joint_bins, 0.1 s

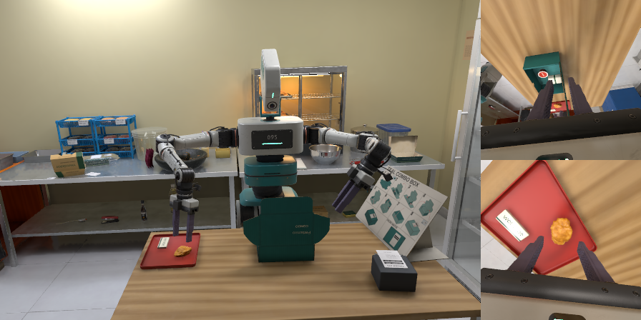R joints 97 66 -110 95 82 -73 74, 492 -421 84, 13 -11 -99, 68 74 0, 74. L joints 91 36 -81 55 117 -88 -72, 595 193 232, -2 -55 -83, 100 -3 0, 33. Torso joints 395. Base. Camera 1769 -197 768, -96 2 -27, 3 100 -3

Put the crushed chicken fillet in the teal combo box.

123 127 126 127 126 134 129 147 128 129 128 129 128 129 128 65 129 128 128 128
